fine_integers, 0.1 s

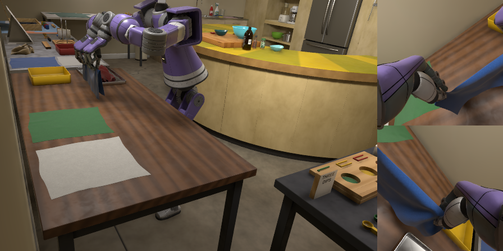R 451 -93 1022, -7 -27 -96, 99 10 -10, 0, tips 14 36 125, 24 48 125, 6 48 126, -10 43 56. L 451 108 1045, -10 0 -99, -99 -1 10, 0, tips 15 -38 125, 24 -50 125, 6 -50 125, -10 -44 56. Base. Camera 803 1503 1409, -49 -77 -41, -86 51 8
45142,-9348,102214,19868,22282,-3817,0,1430,3632,12534,2368,4765,12486,580,4847,12611,-987,4349,5571,45056,10778,104481,21817,-21564,-1132,0,1470,-3753,12488,2392,-4953,12532,607,-4993,12541,-993,-4354,5552,0,0,0

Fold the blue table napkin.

45796,-9065,102139,18971,22373,-4231,0,1577,5228,12012,2198,4095,12192,562,4066,12161,-986,4357,5574,45671,11048,104281,21815,-21570,-1122,0,1634,-4942,12108,2232,-4308,12340,553,-4476,12274,-992,-4362,5554,0,0,0
